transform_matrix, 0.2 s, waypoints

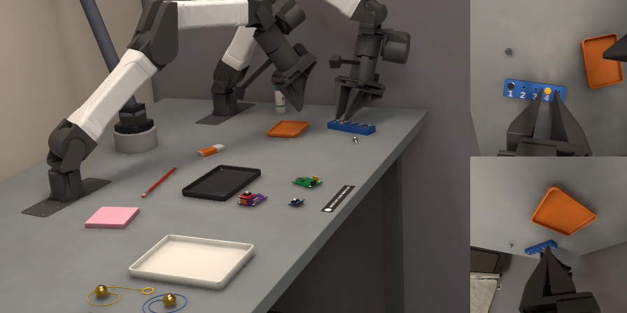R 326 198 65, 40 35 -85, -77 62 -10, 0. L 410 257 34, -10 -35 -93, -97 26 1, 22. Camera 1147 -1346 556, -52 79 -32, 85 52 -9
right matrix: -0.494 -0.774 0.396 0.326 -0.698 0.625 0.350 0.198 -0.518 -0.104 -0.849 0.065; gripper: 0.000
left matrix: -0.238 -0.966 -0.104 0.410 -0.900 0.260 -0.349 0.257 0.364 0.010 -0.931 0.034; gripper: 0.022

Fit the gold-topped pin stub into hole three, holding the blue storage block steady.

right matrix: -0.492 -0.779 0.388 0.326 -0.705 0.619 0.348 0.198 -0.511 -0.102 -0.853 0.065
left matrix: -0.230 -0.966 -0.115 0.410 -0.895 0.257 -0.364 0.255 0.381 0.019 -0.924 0.029
